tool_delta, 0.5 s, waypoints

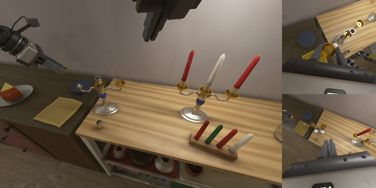R 20 76 278, -23 83 50, 91 0 42, 5. L -322 235 407, 43 83 36, 64 0 -77, 43. Base. Head -5 43. Camera 481, 0 68 74, 100 0 0

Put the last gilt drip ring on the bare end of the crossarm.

R500500500500500500503 L462528525487500518490
